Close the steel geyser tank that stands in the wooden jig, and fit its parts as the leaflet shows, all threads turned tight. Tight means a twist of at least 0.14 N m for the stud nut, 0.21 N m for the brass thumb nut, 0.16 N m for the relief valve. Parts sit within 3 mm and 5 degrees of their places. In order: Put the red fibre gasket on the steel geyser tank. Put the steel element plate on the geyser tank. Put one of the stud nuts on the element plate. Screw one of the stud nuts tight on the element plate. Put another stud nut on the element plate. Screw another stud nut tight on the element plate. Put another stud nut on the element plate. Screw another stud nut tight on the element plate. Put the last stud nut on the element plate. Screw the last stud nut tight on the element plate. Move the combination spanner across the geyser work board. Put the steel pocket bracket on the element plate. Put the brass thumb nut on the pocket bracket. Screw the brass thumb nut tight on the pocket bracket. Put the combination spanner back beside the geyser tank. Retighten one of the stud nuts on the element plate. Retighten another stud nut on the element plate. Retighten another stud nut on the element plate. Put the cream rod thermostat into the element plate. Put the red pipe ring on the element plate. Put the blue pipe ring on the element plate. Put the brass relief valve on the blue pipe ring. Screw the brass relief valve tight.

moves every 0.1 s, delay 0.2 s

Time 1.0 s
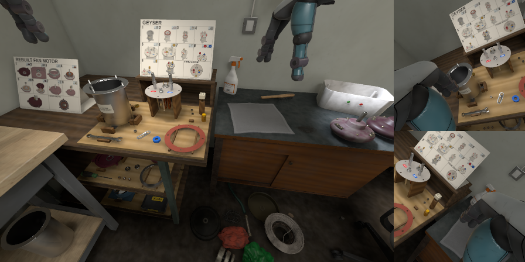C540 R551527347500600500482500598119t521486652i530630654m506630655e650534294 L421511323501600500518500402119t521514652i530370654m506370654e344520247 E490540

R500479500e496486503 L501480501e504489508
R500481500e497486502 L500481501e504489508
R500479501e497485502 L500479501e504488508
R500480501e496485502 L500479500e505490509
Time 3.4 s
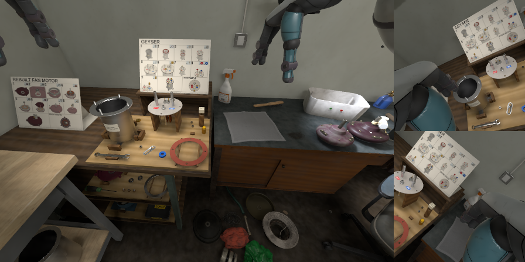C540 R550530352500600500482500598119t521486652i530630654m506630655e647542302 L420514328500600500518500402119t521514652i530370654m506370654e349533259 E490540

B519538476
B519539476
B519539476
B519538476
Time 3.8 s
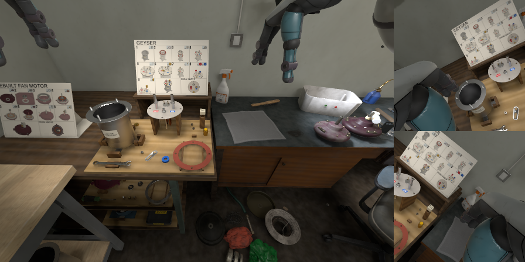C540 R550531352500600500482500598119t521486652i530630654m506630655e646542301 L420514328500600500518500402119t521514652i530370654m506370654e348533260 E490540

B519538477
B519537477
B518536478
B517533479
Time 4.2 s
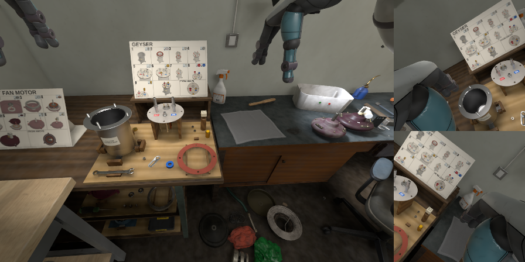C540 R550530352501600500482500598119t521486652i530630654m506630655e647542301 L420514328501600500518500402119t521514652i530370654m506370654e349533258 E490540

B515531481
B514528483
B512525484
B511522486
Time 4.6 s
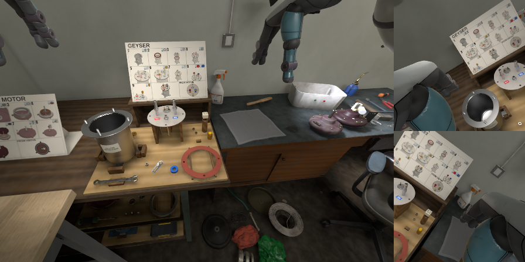C540 R550530352501600500482500598119t521486652i530630654m506630655e646541301 L420514328501600500518500402119t521514652i530370654m506370654e348533260 E490540

B509519489
B507515491
B505510494
B503506496
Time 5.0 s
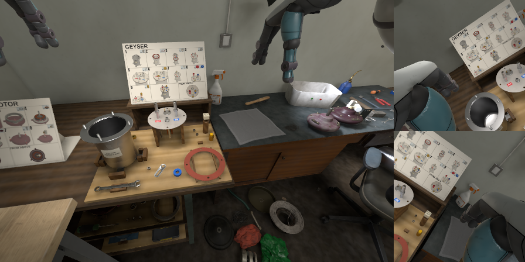C540 R550530352501600500482500598119t521486652i530630654m506630655e646541301 L420515328501600500518500402119t521514652i530370654m506370654e348533260 E490540

hold
hold
hold
hold
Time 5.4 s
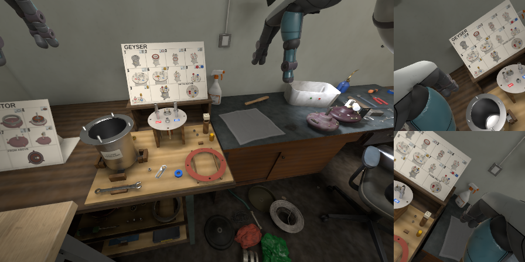C540 R550530352501600500482500598119t521486652i530630654m506630655e646541301 L420514328501600500518500402119t521514652i530370654m506370654e348533260 E490540

hold
hold
E512500
E537500
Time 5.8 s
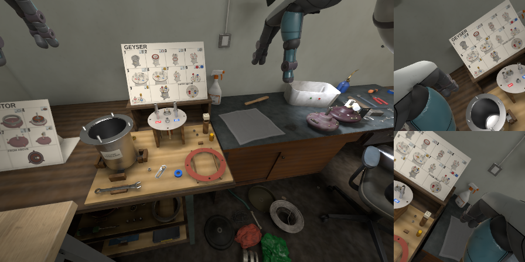C540 R550530352501600500482500598119t521486652i530630654m506630655e646541301 L420514328501600500518500402119t521514652i530370654m506370654e348533260 E490540

E565500
E580499
E571499
hold
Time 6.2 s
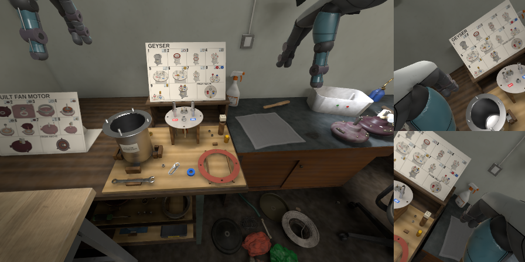C540 R575530339501600500502500600119t521486652i530630654m506630655e658542269 L443514343501600500497500400119t521514652i530370654m506370654e358533291 E502540

hold
hold
hold
hold
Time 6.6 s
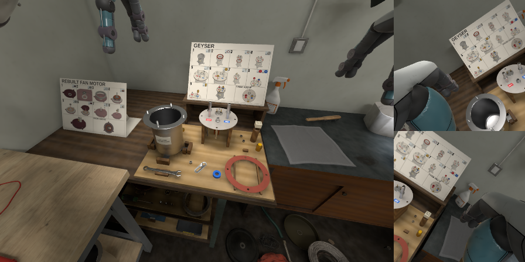C540 R591531326501600500518500598119t521486652i530630654m506630655e662542245 L461514351501600500482500402119t521514652i530370654m506370654e369533312 E511540

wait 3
Ri498500500m500484500
Ri495500500m500452488
Ri493500499m502432459
Ri494500499m503447443
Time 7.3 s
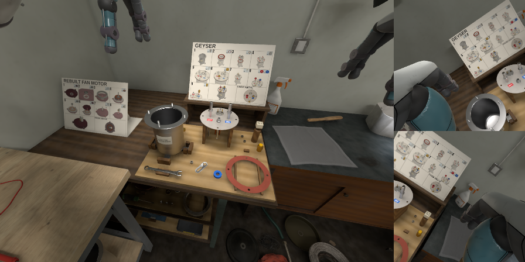C540 R591531326501600500518500598111t521486652i528629654m506607653e662542245 L461514351501600500482500402119t521514652i530370654m506370654e369533313 E511540

Rm503476455
hold
hold
hold
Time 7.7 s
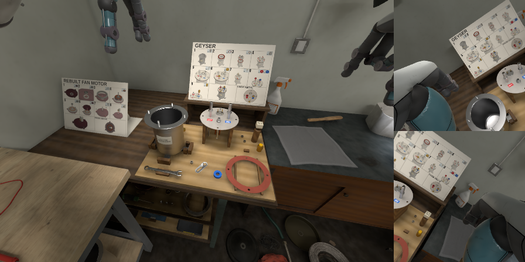C540 R591531326501600500518500598085t521486652i522629653m509554594e662542245 L461514351501600500482500402119t521514652i530370654m506370654e369533313 E511540

hold
R497512500500497500500t500503501i500490502e505497488 L489505503500501500500e484496484
R494525500500494500500t500506501i500486502e507499479 L478511507500502500500e466493470
R491536498500492500500t500509501i500485501e508508477 L465516510500503500500e459498459
R489543498500491500500t500510500i500488500 L458519512500504499500e461508458
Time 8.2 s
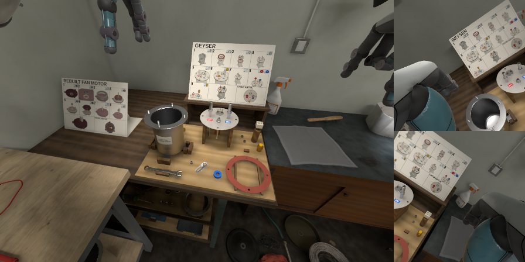C540 R591532326501600500516500599083t521487652i522626653m509554593e663541243 L460515351500600500481500402119t521514652i530370654m506370654e367532310 E511540

R488550499500490500500t500510500i500490500 L454523515500504499500e465515459
R488551500500489501500t500510500i500490496 L454523516501504500500e467515458
R488553499500488501500t500511500i501490490 L454525516500504500500e470513458
R489551499500488501500t500510499i502491485 L454523514500504500500e474510459
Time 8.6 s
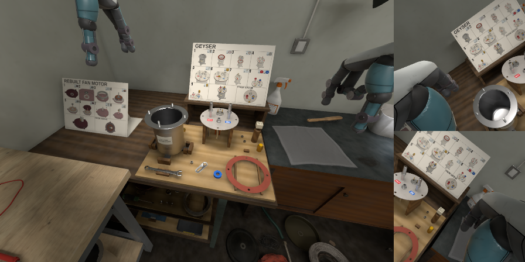C540 R586553326501600500501500600059t522501653i522606654m509554593e666548232 L441524357500600499476500403119t521514652i530370654m506370654e348536290 E511540

R488551498501488500500t500510494i502491486 L453522514501504500500e477505459
R488552499501489500500t502511485i502491491 L453523515501504500500
R488553499500489501500t502511482i501496497 L456525514500505500500
R488553500500489501500t501509487i500498499 L459524514500505500500
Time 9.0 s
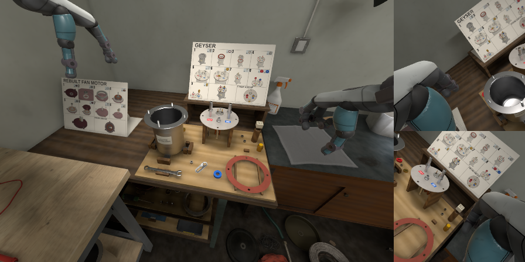C540 R581575325501600500484500599037t522515649i524592637m509554593e667554225 L422534363500600500469500405119t521514652i530370654m506370654e338539273 E511540

R489552500500488500500t500504494i500499500 L465522512500504500500
R489551499500488500500t500502498 L471521510
R489549499500488501500 L479520506
R490547499500488501500t500502500 L486518504501500500500
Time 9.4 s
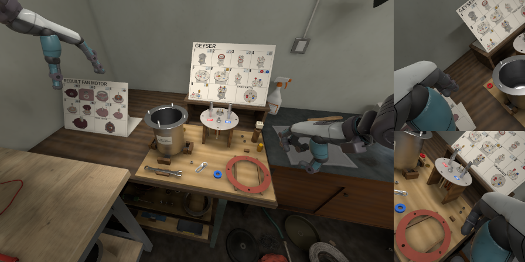C540 R576597325501600500467501594025t524526634i525588635m509554593e667561222 L405544368500600499463500407119t521514652i530370654m506370654e334539262 E511540

R492542499501490500500t500501500i500499500 L494511502
R493536499t500503500i500496499m500500498e498509499
R496529500500498500500t501500500i500499500m500501500
R497523500t500501500i500501500
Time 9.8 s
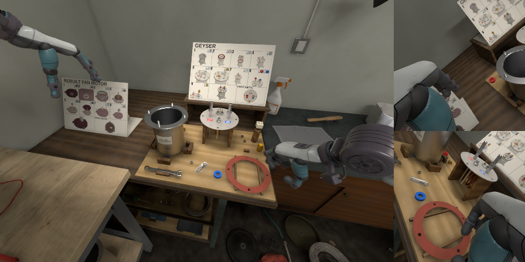C540 R572616324500600500453500588023t524527633i525587635m509554593e666567221 L400550370500600500463500407119t521514652i530370654m506370654e332539258 E511540

R498513499m500500501
hold
R501499500
hold
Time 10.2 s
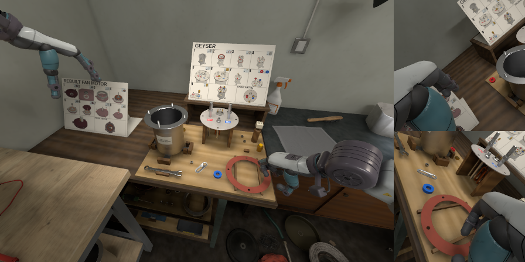C540 R570624324500600500452500588022t524529633i525587635m509555593e665569221 L400550370500600500463500407119t521514652i530370654m506370654e332539258 E511540

hold
hold
R495510503
R491520507
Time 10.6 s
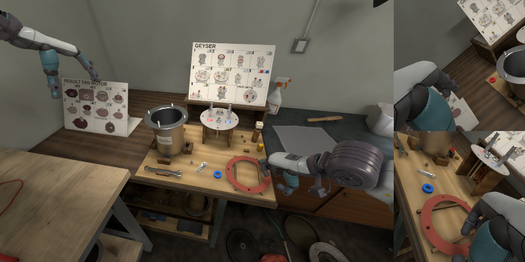C540 R570624324500600500452500588022t524529633i525587635m509554593e665569221 L400550370500600500463500407119t521514652i530370654m506370654e332539258 E511540

R488527508
R490528508
R493527504
R498522501
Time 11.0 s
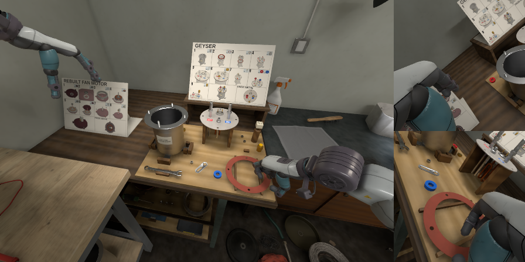C540 R566634327500600499452501588022t524529633i525587635m509554593e662576225 L400550370500600500463500407119t521514652i530370654m506370654e332539258 E511540

R500513500
hold
hold
hold
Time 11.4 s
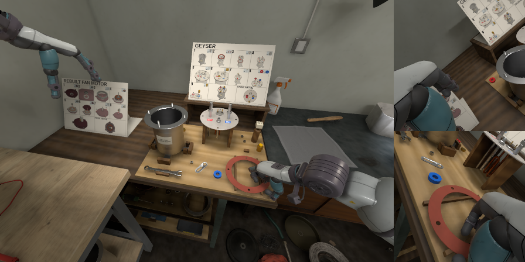C540 R566640327500600500452500588022t524529633i525587635m509554593e661579226 L400550370500600500463500407119t521514652i530370654m506370654e332539258 E511540

R499501500
R499503500
R500505500
R500505500
R500500500
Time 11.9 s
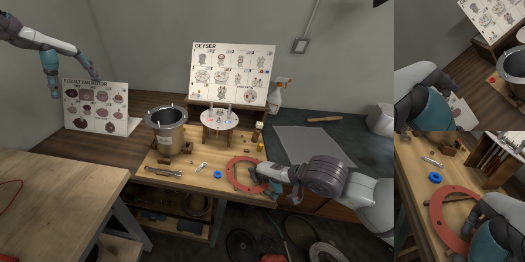C540 R566641327500600500452500588022t524529633i525587635m509554593e661579226 L400550370500600500463500407119t521514652i530370654m506370654e332539258 E511540

R501499499500500500500
hold
R500500500
hold
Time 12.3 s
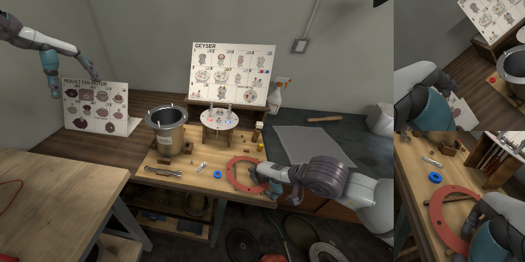C540 R566641327500600500452500588022t524529633i525588635m509554593e661579225 L400550370500600500463500407119t521514652i530370654m506370654e332539258 E511540

hold
Rt500501500i500499500
Rt500505500i500495500
hold
Ri500495500
Rt500502500i500495500
Ri500495500
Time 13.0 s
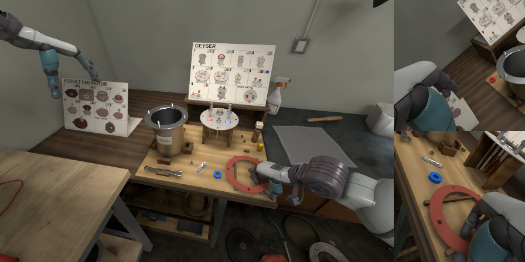C540 R566641327500600500452500588016t524533633i526583635m509554593e661579225 L400550370500600500463500407119t521514652i530370654m506370654e332539258 E511540

Rt500502500i500495500
Rt500503500i500495500
Rt500501500i500498500
R501501500t500501499i500499499m500500499
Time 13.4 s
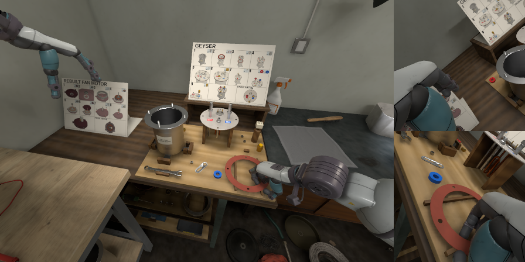C540 R566640327500600500452500588010t524535634i526577635m509554593e661579225 L400550370500600500463500407119t521514652i530370654m506370654e332539258 E511540

Rt501504498i501496498m500500496
Rt501506497i501494497
R500501499t501504498i501495498m500500496
Rt500503499i500496499m500500496
R500501500t501504499i501495499m500500496
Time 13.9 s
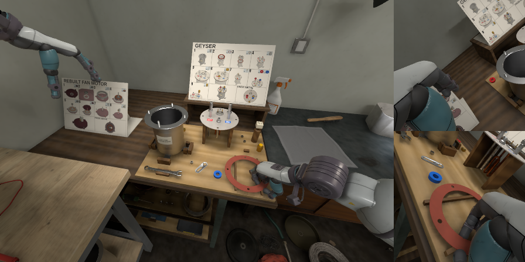C540 R566641327500600500452500588009t524536633i527576635m509554590e661579225 L400550370500600500463500407119t521514652i530370654m506370654e332539258 E511540

Ri501494498m500500496
R500502500t501505499m500500496
Rt501506498i501493497m500500496
Rm500500496
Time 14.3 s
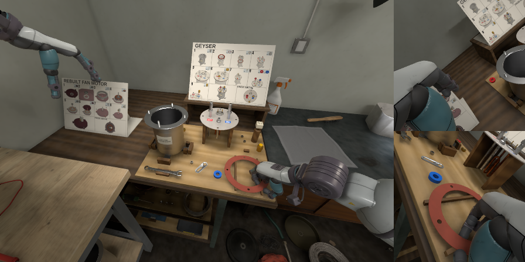C540 R566641328500600500452500588009t524536633i527576635m509554584e661579225 L400550370500600500463500407119t521514652i530370654m506370654e332539258 E511540

Rm500501497
Rm500501498
R500499500
R500489500
R500476499
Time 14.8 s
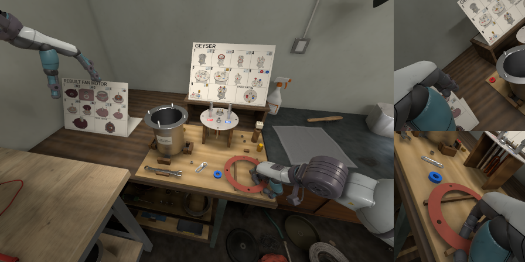C540 R566641328500600500452500588009t524536633i527576635m509555579e661579225 L400550370500600500463500407119t521514652i530370654m506370654e332539258 E511540

R500461499
R500451499i501494498
R499445501t501506498
R497444502t501507498i501493497
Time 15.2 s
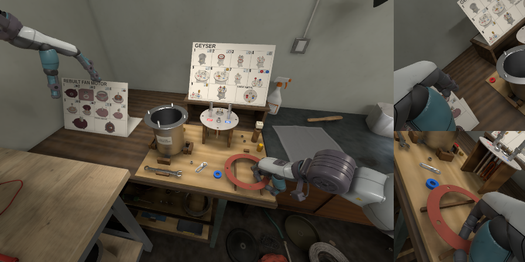C540 R566629327500600500452500588009t524537633i527575635m509555579e663574226 L400550370500600500463500407119t521514652i530370654m506370654e332539258 E511540

R490445504
R483448507e495490530
R472455513e489496542
R463462517e481501553
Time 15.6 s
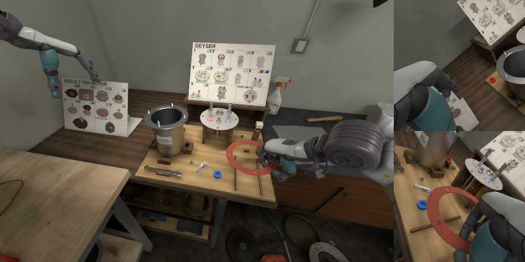C540 R564609328500600501452500588008t524537633i526576635m509555579e663570231 L400550370500600500463500407119t521514652i530370654m506370654e332539258 E511540

R456472520e474505559
R452481521e470505559
R450486522
R449488522
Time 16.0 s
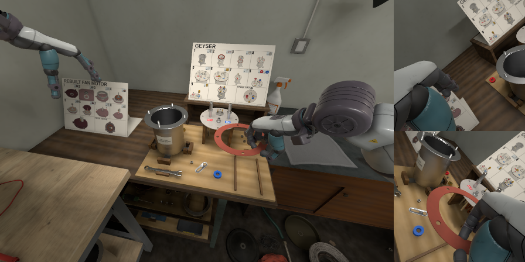C540 R550592334500600500452500588008t524537633i526576635m509555579e655570252 L400550370500600500463500407119t521514652i530370654m506370654e332539258 E511540

R448491522
R449491522
R449490522
R449490522
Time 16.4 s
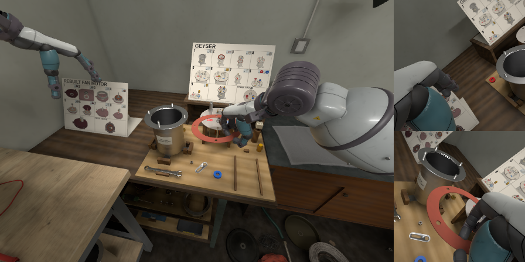C540 R526587345500600500452501588008t524537633i526576635m509555579e635571281 L400550370500600500463500407119t521514652i530370654m506370654e332539258 E511540

R449490522
R449491522
R450491522
R452493521
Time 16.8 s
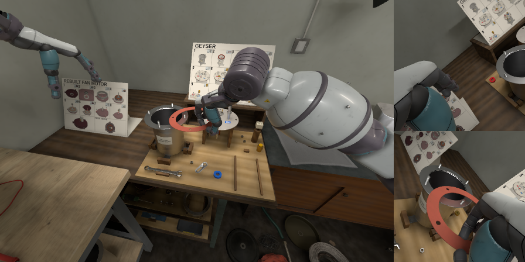C540 R504583354500600499452501588008t524537633i526576635m509555579e616568298 L400550370500600500463500407119t521514652i530370654m506370654e332539258 E511540

R457495519
R463499516
R473504513501500501500e475504511
R482509509
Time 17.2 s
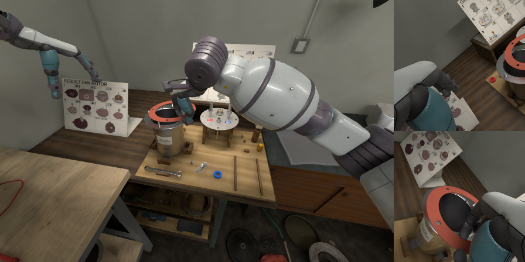C540 R486580362501600499452501588008t524537633i526576635m509555579e602565307 L400551370500600500463500407119t521514652i530370654m506370654e332539258 E511540

R491508504
hold
hold
R501500500
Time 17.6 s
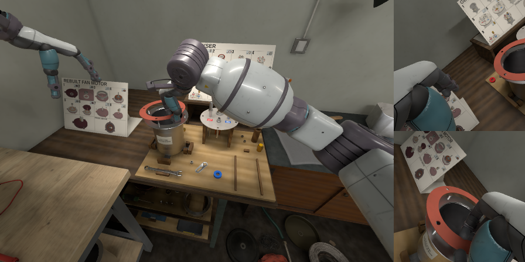C540 R477582366500600500452500588008t524537633i526576635m509555579e594566310 L400550370500600500463500407119t521514652i530370654m506370654e332539258 E511540

hold
R501501501501501501500
R501503500503503502500
R502504500504504503500
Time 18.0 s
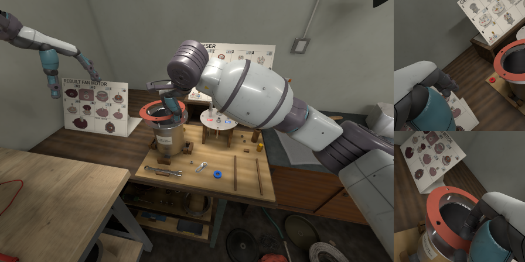C540 R477583366500600500452500588008t524537633i526576635m509555579e594566310 L400550370500600500463500407119t521514652i530370654m506370654e332539258 E511540

R503503500505504503500
R503503501504504503500
R502503500503503502500
R501502501502502501500
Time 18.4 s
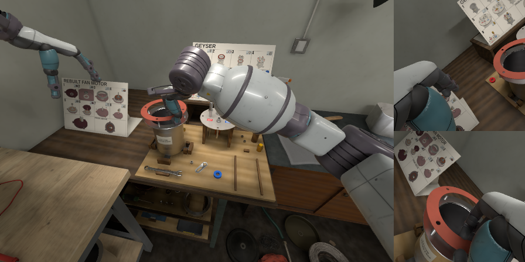C540 R478584366496600506457493590008t524537633i526576635m509555579e597570308 L400550370500600500463500407119t521514652i530370654m506370654e332539258 E511540

hold
hold
hold
R500501499
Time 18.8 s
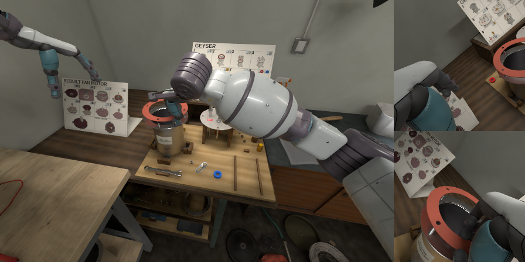C540 R479585367495600509460490591008t524537633i526576635m509555579e597570308 L400550370500600500463500407119t521514652i530370654m506370654e332539258 E511540

R499503499
R499505499
R500505500
R500506500
R500506500
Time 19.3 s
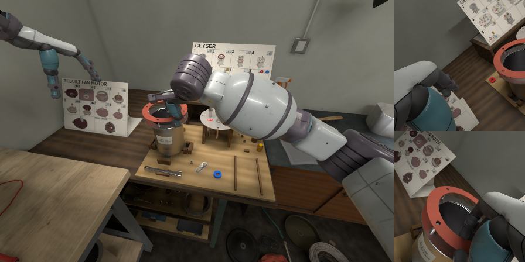C540 R478586366495600508460490591008t524537633i526576635m509555579e597571308 L400550370500600500463500407119t521514652i530370654m506370654e332539258 E511540

R500506500
R500505500t502506499i502492496
R500505500
R500506500
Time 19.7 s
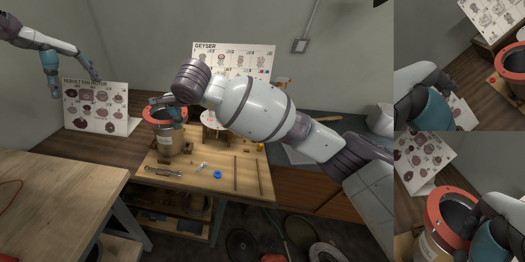C540 R478588366495600508460490591008t524537633i526576635m509555579e598573307 L400550370500600500463500407119t521514652i530370654m506370654e332539258 E511540

R500506500
R500506500
R500505500
R500499500
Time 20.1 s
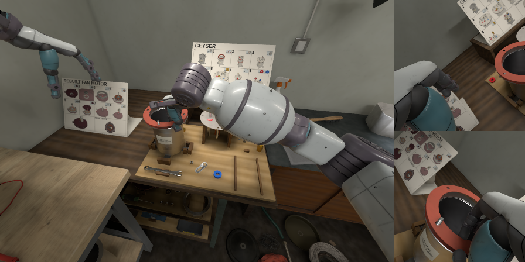C540 R478591366495600508460490591009t524536633i527575635m509555579e598573307 L400550370500600500463500407119t521514652i530370654m506370654e332539258 E511540

hold
hold
hold
hold
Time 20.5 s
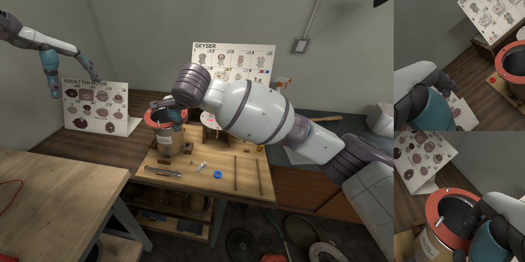C540 R478590367495600508460490591008t525537633i527575635m509555579e598573306 L400550370500600500463500407119t521514652i530370654m506370654e332539258 E511540

hold
R501500500500499500500
R501500501500498500500
hold
hold
